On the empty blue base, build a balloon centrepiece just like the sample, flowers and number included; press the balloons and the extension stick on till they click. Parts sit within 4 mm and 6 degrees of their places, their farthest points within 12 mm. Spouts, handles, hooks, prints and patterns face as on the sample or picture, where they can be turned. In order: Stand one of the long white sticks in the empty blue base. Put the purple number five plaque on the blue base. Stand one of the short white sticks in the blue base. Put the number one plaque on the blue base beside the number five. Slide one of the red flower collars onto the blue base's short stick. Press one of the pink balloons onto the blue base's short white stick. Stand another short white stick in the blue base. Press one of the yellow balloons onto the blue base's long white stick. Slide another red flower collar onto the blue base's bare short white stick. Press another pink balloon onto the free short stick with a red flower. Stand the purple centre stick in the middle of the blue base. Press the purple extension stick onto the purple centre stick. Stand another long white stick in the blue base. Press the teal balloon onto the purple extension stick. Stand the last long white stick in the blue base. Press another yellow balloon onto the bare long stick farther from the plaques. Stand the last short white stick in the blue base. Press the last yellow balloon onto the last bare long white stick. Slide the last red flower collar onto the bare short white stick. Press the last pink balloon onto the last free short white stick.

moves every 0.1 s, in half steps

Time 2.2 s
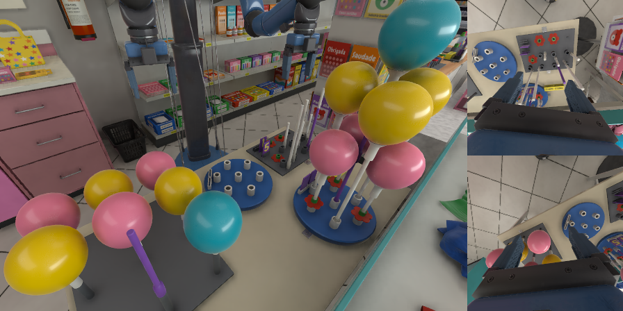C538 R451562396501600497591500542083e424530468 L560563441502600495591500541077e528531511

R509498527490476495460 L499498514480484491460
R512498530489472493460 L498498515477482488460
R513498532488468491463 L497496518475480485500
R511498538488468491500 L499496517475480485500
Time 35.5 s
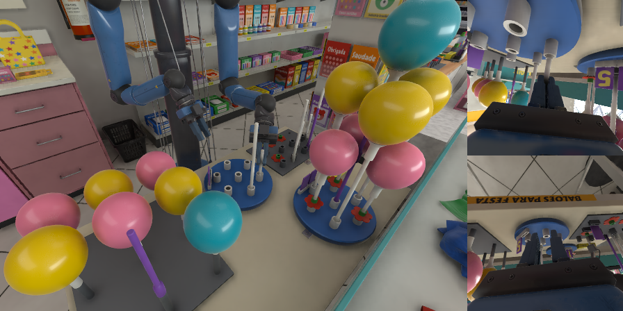C538 R479615421545582464561501579024e384594474 L529616384490554416599500488008e500595504

hold
L500504500500500500500
hold
hold
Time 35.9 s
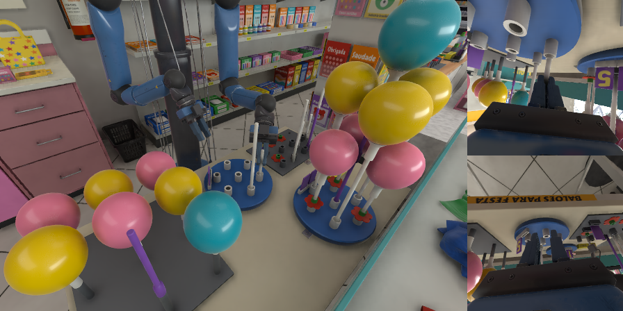C538 R479615420545582464561500579024e384594474 L529616385490554416599500488008e500595505

hold
L500504500502500499522
hold
hold
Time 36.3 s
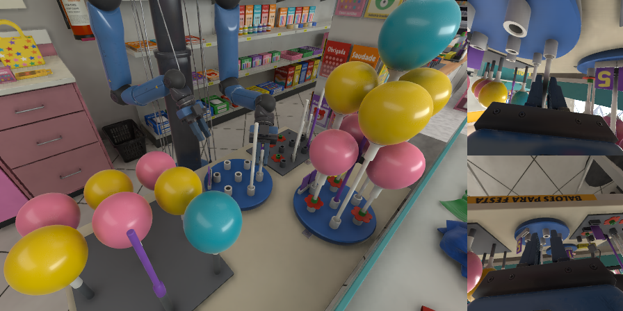C538 R479615420545582464561500579024e384594474 L529617385490554417599500488022e500595505

hold
L500500500
hold
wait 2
R511500503500494500500 L502494515500500500504
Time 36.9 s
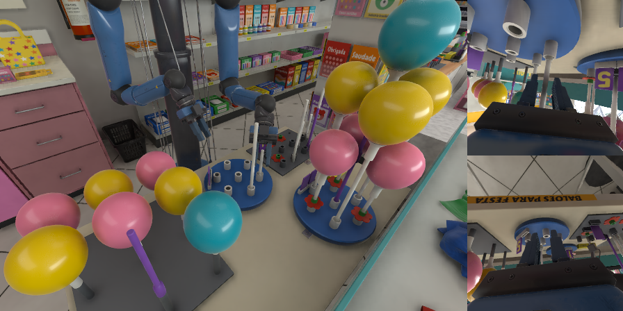C538 R479615420545582464561500579024e384594474 L529617384490554417599500488030e500595505

R524500504500484500500 L504490530
R535500507501476502500 L505486544
R543502509501472502500 L509482553
R550502509501468502500 L521476565
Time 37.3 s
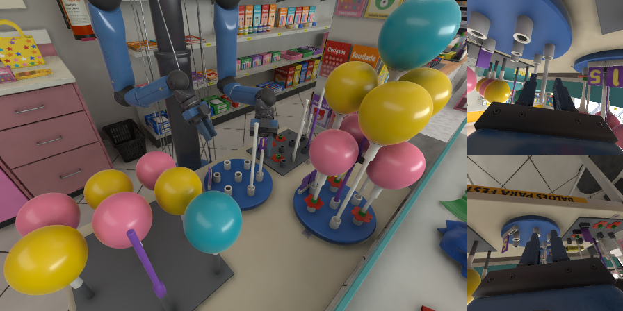C538 R486615422550582473548501588024e390594471 L530614394490554417599500488034e496595511

R551502511501464502500 L534472571501502502500
R551502511501464502500 L544470572
R553502510501466502500 L551470572502500499500
R553500510502464503500 L554470573503500498500
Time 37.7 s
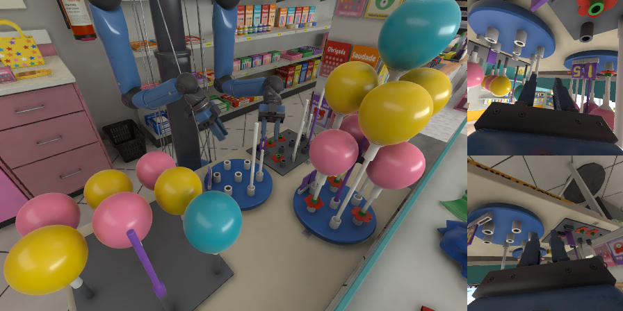C538 R498616424554583487522501598024e400595466 L539607410490555417599500487034e492594515

R551500511502464503500 L554468573
R549502512501466502500 L552468574503502501500
R549502512501464502500 L552468574
R550502509499464503500 L548472567502500499500
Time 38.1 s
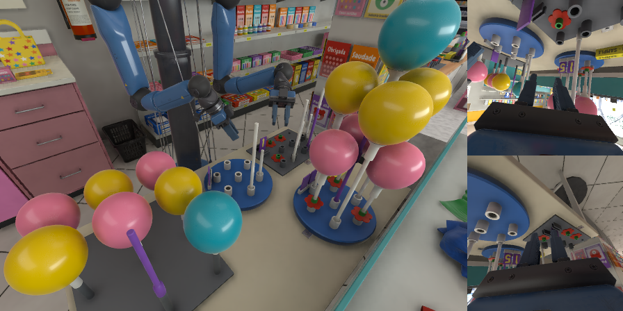C538 R509617427553585504494500600024e412594460 L550600427489556418599500486034e492595512

R550502509498466501500 L542476557502500499500
R548500510498464501500 L533480543
R548500510499464503500 L524486532
R548502510499466503500 L512494516
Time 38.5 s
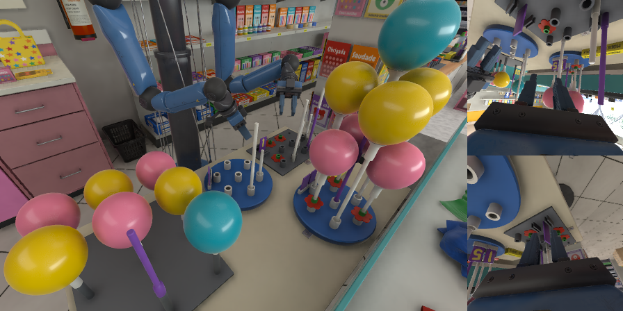C538 R521617429549586517466500594024e424590454 L558596437489557418599500487034e495595509

R547502509499466503500 L505498504
R543500509501468502500 L500498500502500499500
R538500509500472500500
R530500507498478501500 L500500500
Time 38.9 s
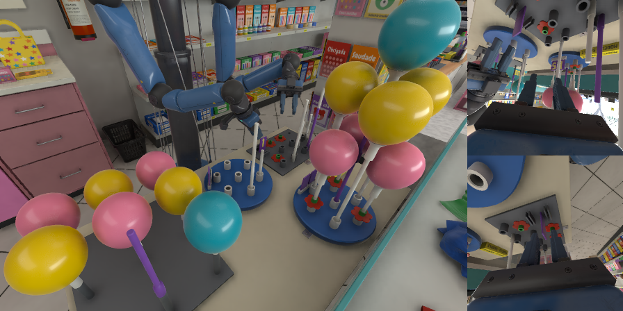C538 R531618431542586528444500583024e436585449 L558596438489557419599499486034e495595509

R521500504498484501500
R510500501500492500500
hold
hold
